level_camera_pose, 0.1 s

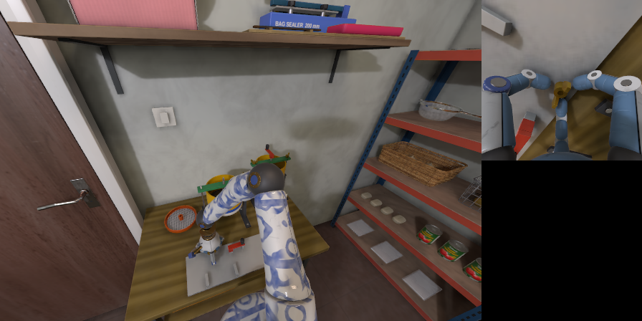R -133 771 407, 0 100 0, -31 0 95, 35, tips 0 -25 132, 21 13 132, -22 12 132. Base. Camera 1621, 0 53 85, 100 0 0
R467693352500600500469500595035t500500500i500500500m500500500 B500500500

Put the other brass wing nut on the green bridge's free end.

R467693352500600500469500595025t500506500i496497500m504498500
